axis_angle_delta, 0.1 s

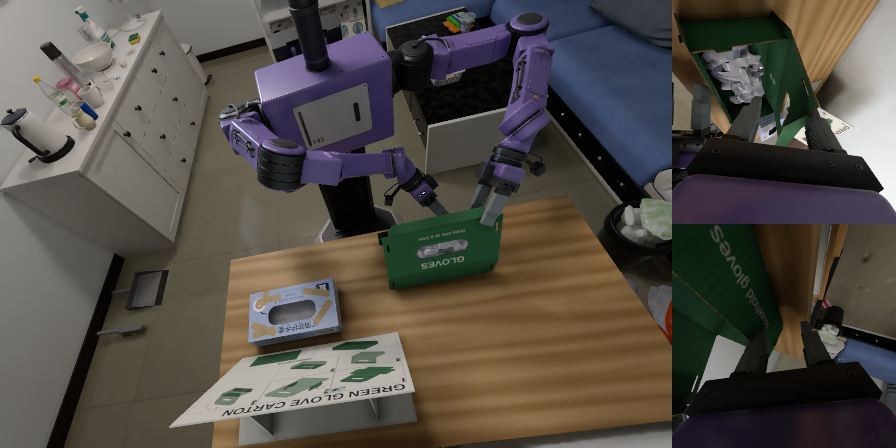R 365 211 56, 50 47 -73, -86 13 -50, 46. L 482 239 186, 44 -55 -71, 81 -11 58, 61. Base. Camera 810 -78 818, -57 -1 -82, 26 95 -20

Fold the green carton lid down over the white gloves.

right position: 0.0 -0.1 0.0; rotation: -0.01 0.91 -0.42 0.1
left position: -3.5 0.2 -2.0; rotation: 0.68 0.66 0.30 8.2; gripper: 6.0
base: 0.0 0.0 0.0
